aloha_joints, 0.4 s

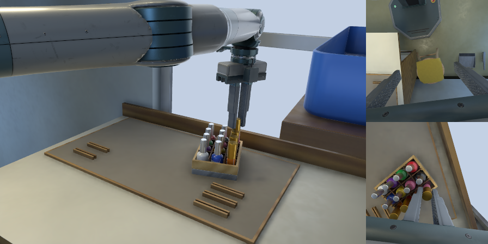R joints 96 53 -99 46 -85 90 -59, 686 -635 112, -1 0 -100, 79 -61 -1, 21. L joints 116 26 -73 128 -54 96 -72, 355 72 325, 0 0 -100, 0 100 0, 128. Torso joints 611. Base. Camera -109 -792 419, 87 34 -36, 38 -92 3
[2.025, 0.454, -1.278, 2.231, -0.945, 1.680, -1.265, 1.00, 1.678, 0.922, -1.720, 0.807, -1.480, 1.572, -1.031, 0.17, 0.611, 0.000, 0.000, 0.000]

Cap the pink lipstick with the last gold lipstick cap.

[2.025, 0.454, -1.278, 2.232, -0.945, 1.680, -1.265, 1.00, 1.635, 0.925, -1.717, 0.812, -1.477, 1.530, -1.030, 0.00, 0.611, 0.000, 0.000, 0.000]
